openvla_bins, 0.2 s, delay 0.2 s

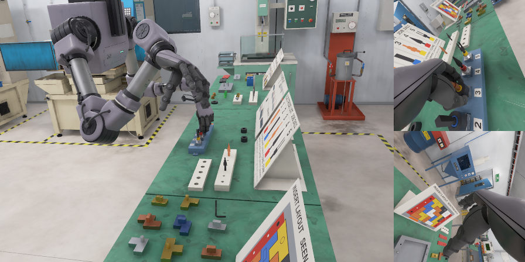R -32 -66 759, -4 98 -22, 88 -7 -47, 96, tips 15 -12 123, 26 105 124, 5 106 125, -16 106 122, -40 102 103. L 31 -12 1627, 5 92 38, -33 -34 88, 28, tips 15 -27 124, 23 -71 126, 5 -69 125, -11 -40 63, -27 -38 56. Base. Camera 666, -6 -92 -38

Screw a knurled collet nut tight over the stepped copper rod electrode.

128 128 128 128 128 128 255 128 128 128 128 128 128 128 128 128 128 128 128 128 128 128 128 129 128 124 54 98 92 128 130 128 128 126 128 128 125 128 128 128 128 128 128 128 128 128 128
